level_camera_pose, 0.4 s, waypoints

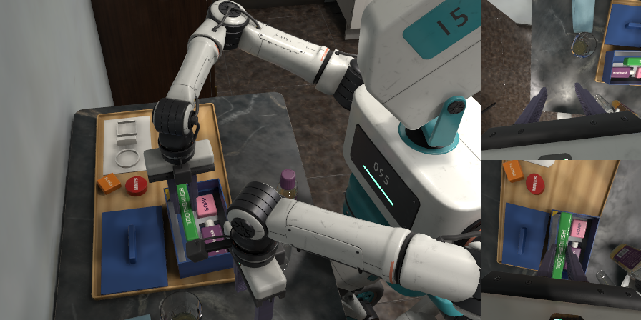R -117 938 728, 1 100 1, 97 -1 24, 25. L 20 850 449, 0 100 0, -38 0 92, 70. Base. Camera 1047, 0 74 67, 100 0 0
R471735432501600501597499524025 L505713362500600500462500592070 B500500500

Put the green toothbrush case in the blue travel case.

R470737429500600500597500524000
